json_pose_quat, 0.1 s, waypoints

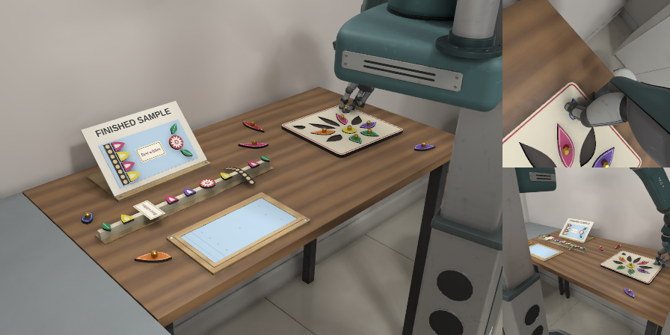R 398 -464 19, 10 59 -80, -13 -79 -60, 0, tips 47 46 118, 21 45 120, 5 40 64. Base. Camera -256 961 671, 51 -72 -48, -82 -58 0
{"arm": {"position": [0.398, -0.464, 0.019], "rotation": [0.316, -0.945, 0.080, -0.027], "gripper": 0.000, "thumb": [0.047, 0.046, 0.118], "index": [0.021, 0.045, 0.120], "middle": [0.005, 0.040, 0.064]}, "base": [0.000, 0.000, 0.000]}

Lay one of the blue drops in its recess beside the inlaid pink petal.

{"arm": {"position": [0.398, -0.464, 0.020], "rotation": [0.315, -0.945, 0.079, -0.027], "thumb": [0.046, 0.047, 0.119], "index": [0.020, 0.045, 0.120]}, "base": [0.001, 0.000, -0.001]}
